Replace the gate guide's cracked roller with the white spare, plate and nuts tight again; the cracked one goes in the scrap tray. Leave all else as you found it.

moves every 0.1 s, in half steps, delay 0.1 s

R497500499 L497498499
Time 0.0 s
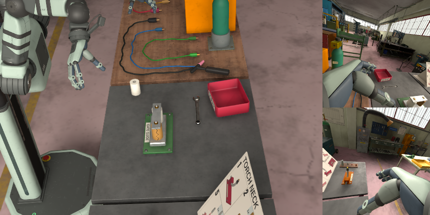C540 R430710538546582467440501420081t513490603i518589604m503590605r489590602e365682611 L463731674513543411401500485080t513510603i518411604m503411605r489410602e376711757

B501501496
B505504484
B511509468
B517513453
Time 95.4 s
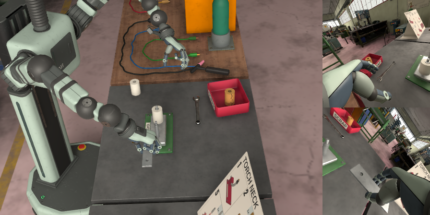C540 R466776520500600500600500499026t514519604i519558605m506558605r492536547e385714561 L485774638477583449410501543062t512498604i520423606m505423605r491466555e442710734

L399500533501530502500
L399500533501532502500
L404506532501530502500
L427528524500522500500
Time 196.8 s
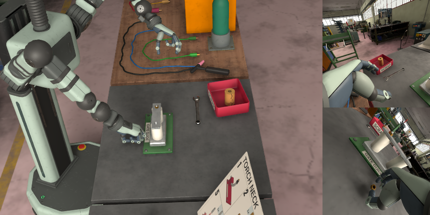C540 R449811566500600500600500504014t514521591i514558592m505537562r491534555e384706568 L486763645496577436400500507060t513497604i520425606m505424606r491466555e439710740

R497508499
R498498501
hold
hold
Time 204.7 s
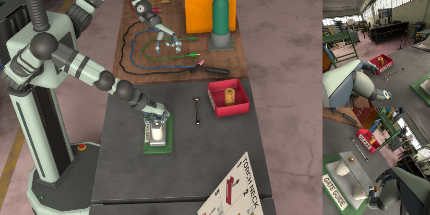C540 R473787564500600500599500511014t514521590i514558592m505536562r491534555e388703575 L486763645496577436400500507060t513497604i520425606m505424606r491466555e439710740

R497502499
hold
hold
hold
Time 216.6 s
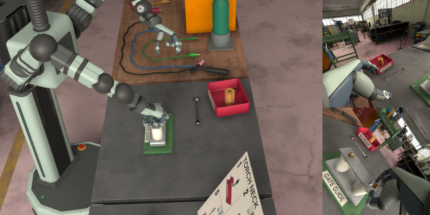C540 R471787561500600500599500511014t514521590i515558591m506537562r491534555e387703573 L486763645496577436400500507060t513497604i520425606m505424606r491466555e439710740

R492498498
R493498500
R493498500
R493498500
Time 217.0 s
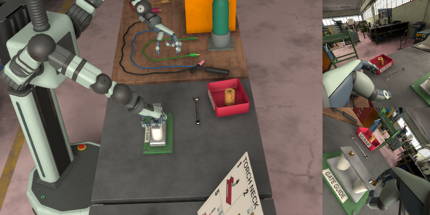C540 R470787561500600500599500511014t514521590i515558591m506537562r491534555e386703573 L486763645496577436400500507060t513497604i520425606m505424606r491466555e439710740

R493498500
R493496500
R494496499
R494498499
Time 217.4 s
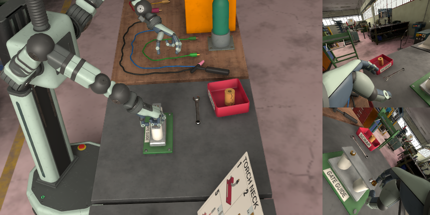C540 R469787561500600500599500511014t514521590i515558591m506537562r491534555e385702573 L486763645496577436400500507060t513497604i520425606m505424606r491466555e439710740

R493498500
R493498500
R493498500
hold
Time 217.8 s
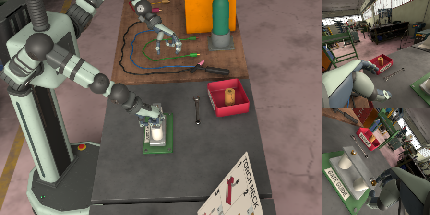C540 R468787560500600500599500511014t514521590i515558591m506537562r491534555e384702573 L486763645496577436400500507060t513497604i520425606m505424606r491466555e439710740

hold
hold
R503498501500510500500
R509498503500520500500
R513498506500526500500
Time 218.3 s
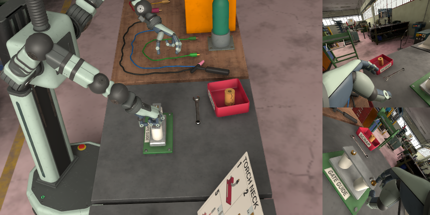C540 R469787560500600500600500507014t514521590i515558591m506537562r491534555e385701574 L486763645496577436400500507060t513497604i520425606m505424606r491466555e439710740

R512498504500524500500
R507498503500516500500
R500498500
hold
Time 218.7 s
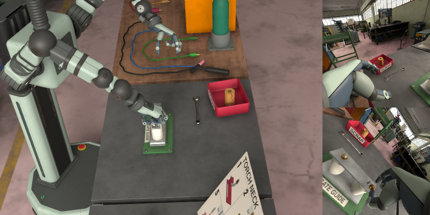C540 R472786561500600500600500492014t514521590i515558591m506537562r491534555e387701577 L486763645496577436400500507060t513497604i520425606m505424606r491466555e439710740

hold
Rt500501500i500498500
Rt500505500i500495500
hold
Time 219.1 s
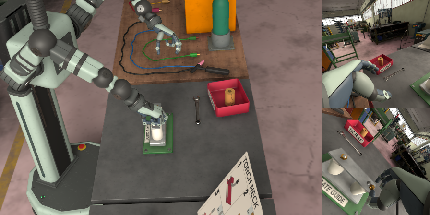C540 R471786561500600500600500492012t514522590i515556592m506537562r491534555e387701577 L486763645496577436400500507060t513497604i520425606m505424606r491466555e439710740

Ri500495500
Ri501495500
Ri501495500
Rt501502500i501495500
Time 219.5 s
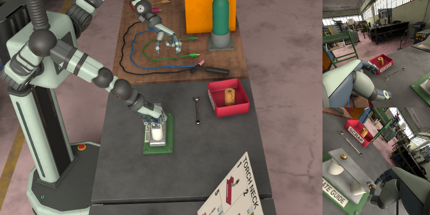C540 R471786561500600500600500492005t514526590i515550592m506537562r491534555e387701577 L486763645496577436400500507060t513497604i520425606m505424606r491466555e439710740

Rt500503500i500495500
Ri500495500
Rt500503500i500495500
Rt500504500
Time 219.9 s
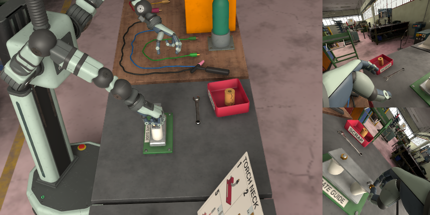C540 R471786561500600500600500492000t514528590i516545592m506537562r491534555e387701577 L486763645496577436400500507060t513497604i520425606m505424606r491466555e439710740

Rt500499500i500499500
Rt501502499i501498498r500500499
Rt501503498i501496497m500500497r500500497
hold
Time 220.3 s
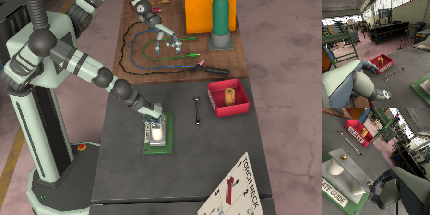C540 R471786561500600500600500492000t515529590i516544591m506537562r491534555e387701577 L486763645496577436400500507060t513497604i520425606m505424606r491466555e439710740

Rt500505498
Rm500500497r500500498
Rr500500498
Rm500500497r500500498
hold
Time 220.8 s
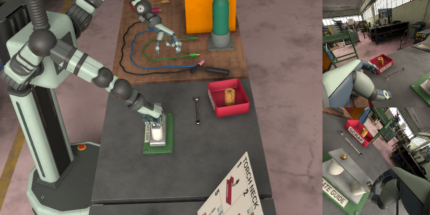C540 R471786561500600500600500492000t515529590i516544591m506537557r491534551e387701577 L486763645496577436400500507060t513497604i520425606m505424606r491466555e439710740

R498498501m500500497r500501498
R498496501
R497494499
R497494499
Rr500501499
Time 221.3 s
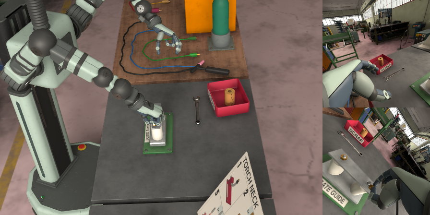C540 R471786561500600500600500492000t514529590i516544592m506537554r491535549e386701577 L486763645496577436400500507060t513497604i520425606m505424606r491466555e439710740

hold
hold
R497494499
R497490499
R491482497499500503500
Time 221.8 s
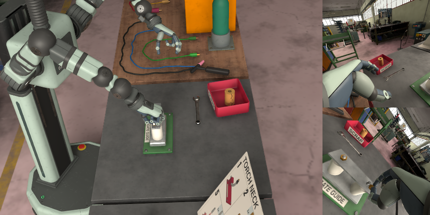C540 R471785561500600500600500492000t514529590i516544592m506537554r491535548e386700578 L486763645496577436400500507060t513497604i520425606m505424606r491466555e439710740

R480476492500500507500
R462484482501500516500
R444496473501500523500
R434502469500500529500
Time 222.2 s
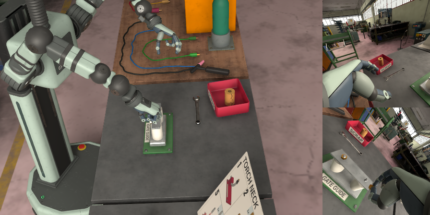C540 R466782558491600500599509492000t514529590i516544592m506537554r491536548e383698578 L486763645496577436400500507060t513497604i520425606m505424606r491466555e439710740

R431506469500500529500
R437510470500500529500
R444514473500500529500
R452526479498498530500
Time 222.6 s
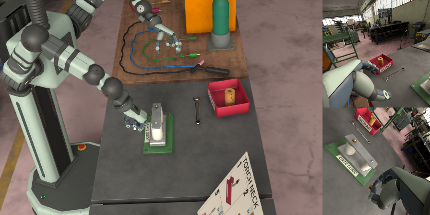C540 R451783552471596500595529492000t514529590i516544592m506537554r491536548e382697578 L486763645496577436400500507060t513497604i520425606m505424606r491466555e439710740

R459538482498500530500
R470552487500500529500
R478562488500500529500
R483568492500500529500
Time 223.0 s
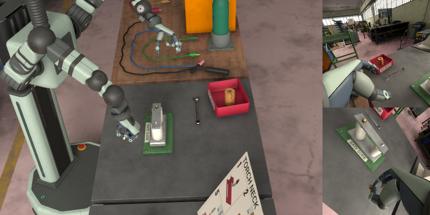C540 R443792548451587500587549492000t514529590i516544592m506537554r491536548e390703579 L486763645496577436400500507060t513497604i520425606m505424606r491466555e439710740

R487566494500500526500
R491552497500500519500
R492536498499500513500
R493520500498500508500
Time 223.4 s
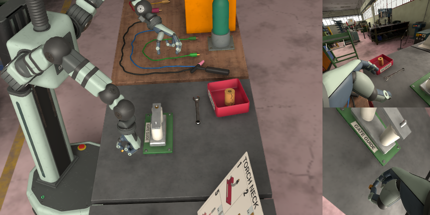C540 R441804547437577500577563492000t514529590i516544592m506537554r491536548e398712578 L486763645496577436400500507060t513497604i520425606m505424606r491466555e439710740

R496510501
hold
R497502499500500500500
hold
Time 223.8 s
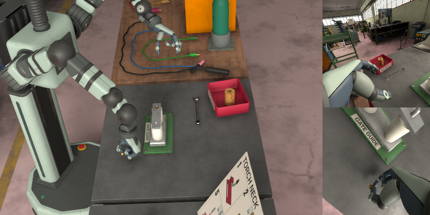C540 R440807547434575499575565492000t514529590i516544592m506537554r491536548e399713579 L486763645496577436400500507060t513497604i520425606m505424606r491466555e439710740

hold
hold
R498500501
R498504501
R498506501
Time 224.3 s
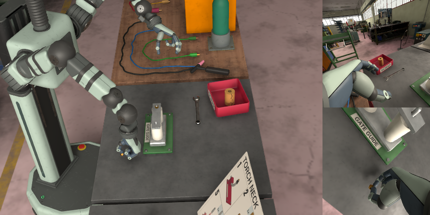C540 R440807547434575499575565492000t514529590i516544592m506537554r491535548e399714579 L486763645496577436400500507060t513497604i520425606m505424606r491466555e439710740

R497506499
R497506499
R497506499
R498506501
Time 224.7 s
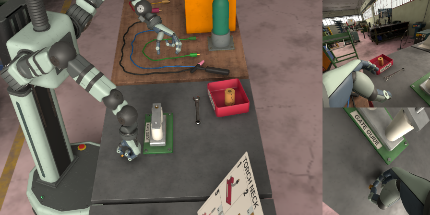C540 R440809547434575499575565492000t514529590i516544592m506537554r491536548e400714578 L486763645496577436400500507060t513497604i520425606m505424606r491466555e439710740

R498498501
hold
R497498499t501505497i500498499
hold
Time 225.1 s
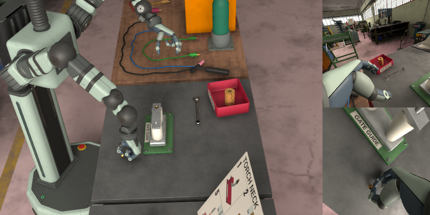C540 R440809547434575499575565492000t514529590i516543591m506537554r491536548e400714578 L486763645496577436400500507060t513497604i520425606m505424606r491466555e439710740

hold
hold
R500496500t500501500i500501500m500500502r500500501
R500494500t500498502i500504501r500499504
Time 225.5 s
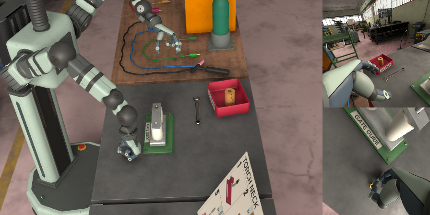C540 R440808547434575499575565492000t515532588i516543591m506537554r491536548e400714578 L486763645496577436400500507060t513497604i520425606m505424606r491466555e439710740

R500492500t500494502i499507501m500500506r500498505
R500492500t500491502i499509501r500499505
R500492500t499489501i498511500m500500505r500499504
R500492500t499491500i499509500
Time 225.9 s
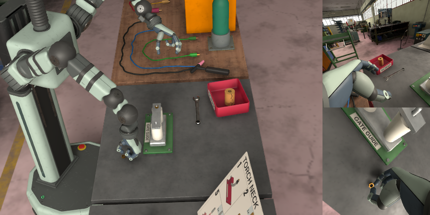C540 R441807547434575499575566492007t515525591i515552592m506537560r491534554e400714579 L486763645496577436400500507060t513497604i520425606m505424606r491466555e439710740

R498494501500500493500t499495500m500500502
R498496501500500486500t500499500
R496494501500502478500t500501500
R493494500500502471500
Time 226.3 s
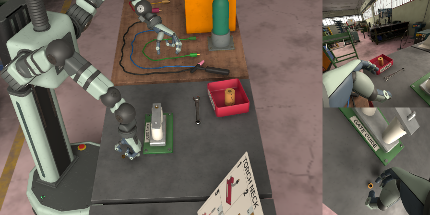C540 R441806547442581499581558492014t514520591i514557592m506537562r491533555e396710577 L486763645496577436400500507060t513497604i520425606m505424606r491466555e439710740

R493494500500502467500
R494492502500502467500
R494492502500502467500
R494494502500502467500
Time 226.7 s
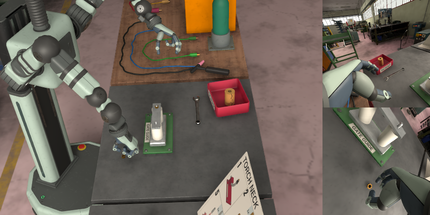C540 R441805547463593500592537490013t514521590i514558592m506537562r491533555e387704573 L486763645496577436400500507060t513497604i520425606m505424606r491466555e439710740

R494494502500502467500
R494494502501502468500
R493494500501502468500
R493494500499502469500
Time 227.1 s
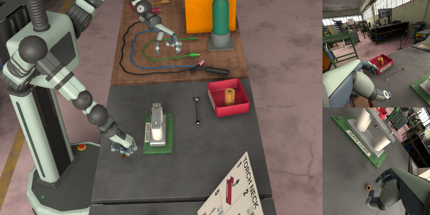C540 R440805547485599500598514489013t514521590i514558592m506537562r491533555e378701568 L486763645496577436400500507060t513497604i520425606m505424606r491466555e439710740

R496496501500502474500
R497496502500500481500
R497498502501500490500
hold
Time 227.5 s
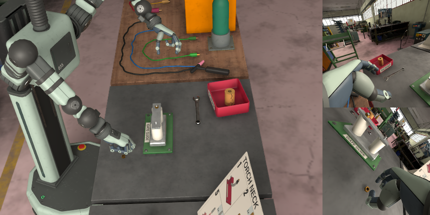C540 R440804547500600500599500488013t514521590i514558592m506537562r491533555e373701564 L486763645496577436400500507060t513497604i520425606m505424606r491466555e439710740

hold
R499510498500502500500
R498520497
R499526498
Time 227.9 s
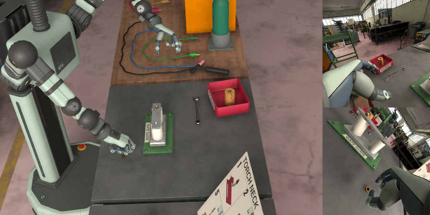C540 R440806547500600500599500487013t514521590i514558592m506537562r491533555e374703563 L486763645496577436400500507060t513497604i520425606m505424606r491466555e439710740

R499526498
R498520501
R498512501
hold
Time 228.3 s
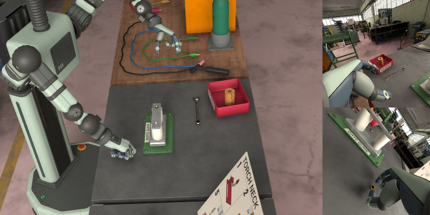C540 R440811547500600500599500487013t514521590i514558592m506537562r491533555e376706561 L486763645496577436400500507060t513497604i520425606m505424606r491466555e439710740

hold
hold
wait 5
R499504503
R499508503
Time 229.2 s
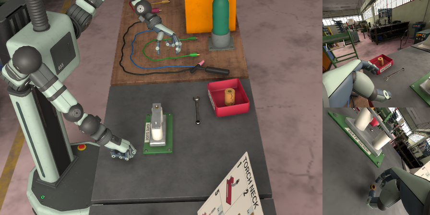C540 R440811547500600500599500487013t514521590i514558592m506537562r491533555e376706561 L486763645496577436400500507060t513497604i520425606m505424606r491466555e439710740

R500508500
R497506499
R497498499
Ri499502500
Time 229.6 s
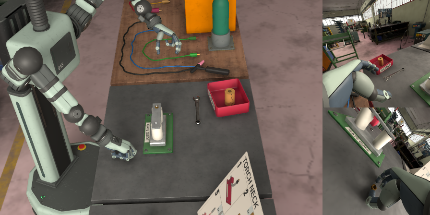C540 R441812547500600500599500487013t514521590i515557591m506537562r491533555e376706561 L486763645496577436400500507060t513497604i520425606m505424606r491466555e439710740

Ri499502500
Ri499501500
R497498502
hold
Rt500503500i500497500
R497500502t501505500i501495500
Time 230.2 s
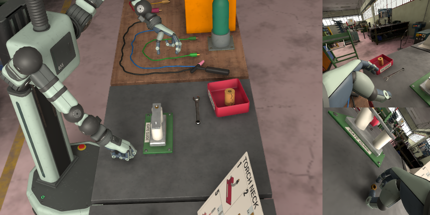C540 R440812547500600500599500487013t514521590i514558591m506537562r491533555e376706561 L486763645496577436400500507060t513497604i520425606m505424606r491466555e439710740

hold
Ri500495500
Ri500496500
Rt500501500i501495500
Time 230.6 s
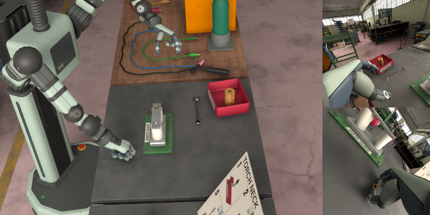C540 R440812547500600500599500487006t515526590i515552591m506537562r491533555e376706561 L486763645496577436400500507060t513497604i520425606m505424606r491466555e439710740

Rt500502500i501496500
Rt500503500i501496500
Rt500500499i500499499
Rt500502498i500498498m500500499r500501499
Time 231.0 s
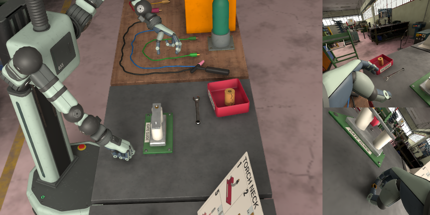C540 R440812547500600500599500487004t515527591i516549592m506537562r491533555e376706561 L486763645496577436400500507060t513497604i520425606m505424606r491466555e439710740

Rt500505497i500495497m500500497r500500497
hold
Rt500506498i501494498m500500497r500500498
Rm500500497r500500498
